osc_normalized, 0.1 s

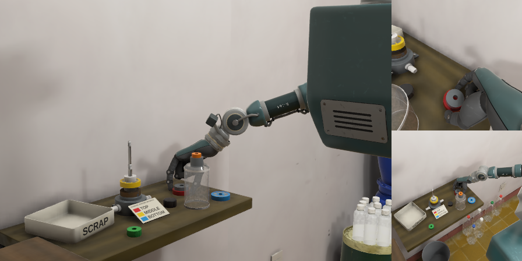R 607 -89 15, -11 38 -92, 95 31 1, 30, tips 17 17 124, 16 80 125, 6 45 64, -10 41 57, -22 42 51. Base. Camera -334 798 412, 70 -69 -19, -70 -71 0

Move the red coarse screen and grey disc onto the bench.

[0.000, 0.000, 0.049, 0.000, 0.000, 0.000, 0.17, 0.000, 0.000, 0.000, 0.000, 0.000, 0.000, 0.000, 0.000, 0.000, 0.000, 0.000, 0.000, -0.007, 0.005, -0.011, 0.000, 0.000, 0.000]
